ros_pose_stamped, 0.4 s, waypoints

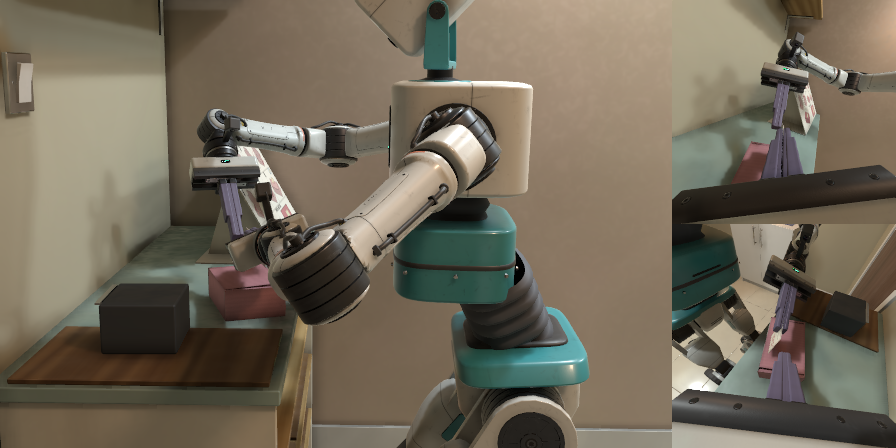R 432 -93 117, -30 64 -70, 90 43 0, 0. L 389 -36 125, 38 -91 -13, -85 -41 34, 0. Base. Camera 104 1290 412, 10 -98 -19, -99 -10 1
right_pose: {position: {x: 0.4324, y: -0.0928, z: 0.1170}, orientation: {x: -0.491, y: -0.782, z: -0.206, w: 0.324}}
right_gripper: {position: 0.0000}
left_pose: {position: {x: 0.3893, y: -0.0360, z: 0.1252}, orientation: {x: 0.691, y: -0.299, z: 0.476, w: 0.455}}
left_gripper: {position: 0.0005}
base: {forward: 0.0000, left: 0.0000, turn_left: 0.000}

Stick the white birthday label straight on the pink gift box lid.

right_pose: {position: {x: 0.4324, y: -0.0927, z: 0.1170}, orientation: {x: -0.491, y: -0.782, z: -0.206, w: 0.324}}
left_pose: {position: {x: 0.3939, y: -0.0340, z: 0.1092}, orientation: {x: 0.691, y: -0.299, z: 0.476, w: 0.455}}
left_gripper: {position: 0.0048}
